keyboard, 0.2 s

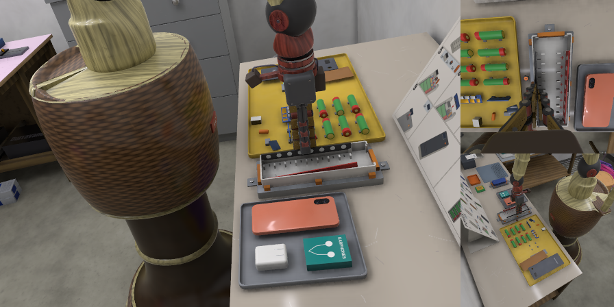R 58 498 687, 0 100 4, -4 4 -100, 1. Camera 1314, -11 58 81, 98 19 0

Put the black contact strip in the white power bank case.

> a1 r1 w1 x1
